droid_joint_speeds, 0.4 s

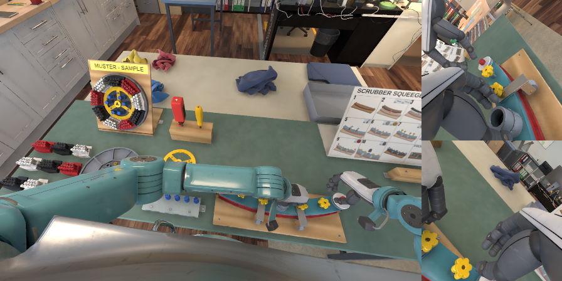R joints -24 31 16 128 37 -67 -3, 323 -349 144, 0 0 -100, 98 17 0, 18, tips 15 30 124, 24 64 126, 6 63 125. L joints 44 -6 -87 83 28 -53 16, 289 -207 107, 7 -3 -100, -26 96 -4, 47, tips 15 -16 124, 24 -77 125, 6 -78 126. Torso joints 475. Base. Camera 96 10 681, 57 8 -82, 14 -99 0

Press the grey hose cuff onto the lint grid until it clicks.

[0.00, 0.00, 0.00, 0.00, 0.00, 0.00, 0.00, 0.81, 0.000, 0.000, 0.000, 0.000, 0.000, 0.000, 0.000, 0.000, 0.000, 0.04, 0.01, 0.03, 0.09, 0.02, -0.09, 0.02, 0.51, 0.000, 0.000, 0.000, 0.000, 0.000, 0.000, 0.000, 0.000, 0.000, 0.000, 0.000, 0.000, 0.000]
